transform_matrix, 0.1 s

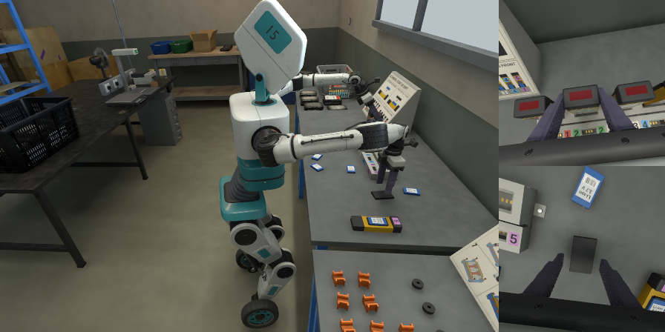R 547 -163 871, 0 0 -100, -10 -99 0, 68. L 723 256 999, 56 -13 -82, -23 -97 0, 59. Base. Camera -91 -1031 1595, 7 85 -53, 99 -12 -6
right matrix: 0.995 -0.104 0.000 0.547 -0.104 -0.995 0.001 -0.163 0.000 -0.001 -1.000 0.871; gripper: 0.068
left matrix: 0.797 -0.235 0.556 0.723 -0.193 -0.972 -0.134 0.256 0.572 -0.001 -0.820 0.999; gripper: 0.059
base: 0.000 0.000 0.000

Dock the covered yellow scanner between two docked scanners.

right matrix: 0.995 -0.104 -0.001 0.548 -0.104 -0.995 0.002 -0.163 -0.001 -0.001 -1.000 0.870
left matrix: 0.794 -0.237 0.560 0.724 -0.191 -0.972 -0.140 0.256 0.577 0.004 -0.816 0.979; gripper: 0.049
